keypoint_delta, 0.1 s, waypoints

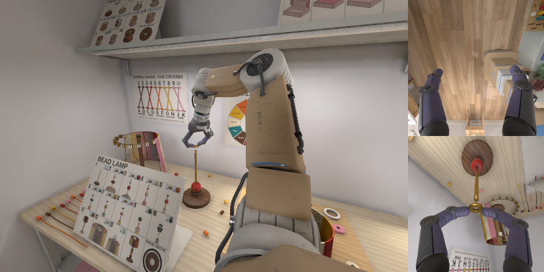R -38 274 654, -18 93 32, -86 1 -51, 20, tips 0 -19 130, 0 17 131. L -512 296 -284, 0 100 0, 36 0 93, 126, tips 0 75 146, 0 -74 147. Base. Head -69 19. Camera 550, 0 33 95, 100 0 0

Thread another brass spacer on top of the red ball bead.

R499502500488500493512500508t500503498i500495498 L500500500501500500501500500 B501500500 E500501
